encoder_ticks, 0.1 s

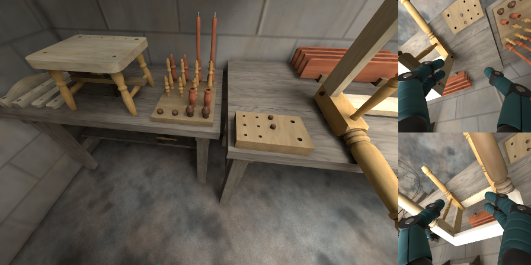R joints 94 61 -56 76 83 -101 -50, 586 -293 1103, 19 -6 -98, 11 99 -4, 72, tips 0 -45 146, 12 43 146, -12 44 146. L joints 102 27 -49 55 71 -103 -51, 614 51 1100, 20 -3 -98, 11 99 0, 71, tips 0 45 145, 12 -44 146, -12 -44 147. Torso joints 475. Base. Head 34 48. Camera 173 44 1025, 55 38 -74, 56 -83 0
3122,2745,1410,2911,2997,895,1483,72,0,-45,146,12,43,146,-12,44,146,3204,2355,1494,2674,2852,874,1464,71,0,45,145,12,-44,146,-12,-44,147,475,0,0,2048,2438,2594

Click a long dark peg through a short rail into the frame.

3122,2745,1410,2911,2997,895,1483,72,0,-45,146,12,44,146,-12,44,146,3204,2355,1494,2674,2852,874,1464,91,0,59,148,12,-57,148,-12,-57,149,475,0,0,2048,2437,2594
